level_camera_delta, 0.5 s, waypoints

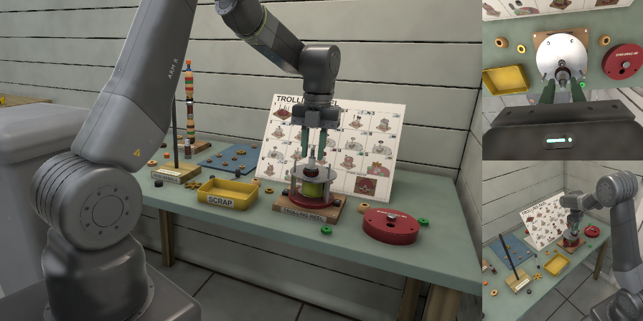R 185 257 795, 0 100 -1, 90 0 -43, 29. Base. Camera 417, 1 33 94, 100 -2 0

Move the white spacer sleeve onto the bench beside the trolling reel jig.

R500510500500501500471 B500500500
